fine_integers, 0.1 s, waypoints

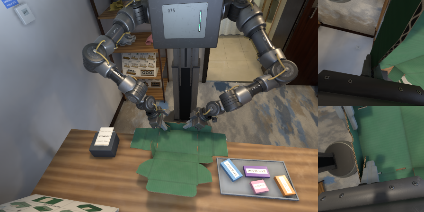R 487 -82 51, 0 37 -93, 100 0 0, 0. L 460 31 46, 1 -67 -74, 100 1 0, 3. Base. Camera 1038 55 817, -67 -18 -72, -16 98 -10
48689,-8163,5096,-20077,-20126,-3856,0,46009,3089,4634,17849,17950,-6866,258,0,0,0

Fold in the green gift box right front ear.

48152,-7803,5387,-20146,-20012,-3990,2800,45965,3016,4564,17889,18025,-7000,0,-67,0,2
